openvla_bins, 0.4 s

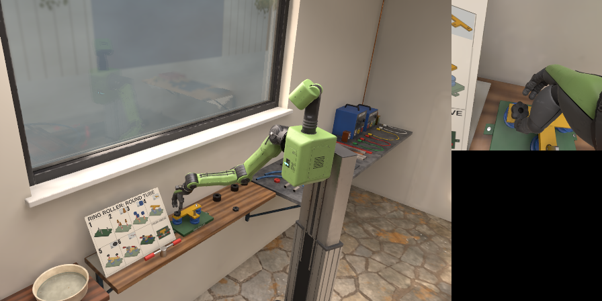R -272 321 2030, -14 97 22, -51 -26 82, 48, tips 16 15 124, 24 78 125, 7 78 125, -10 41 66. Base. Camera 1243, 5 -92 -40

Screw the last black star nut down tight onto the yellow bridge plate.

128 128 128 128 128 128 168 127 110 128 123 147 128 127 102 98 128 128 128 128 128 128
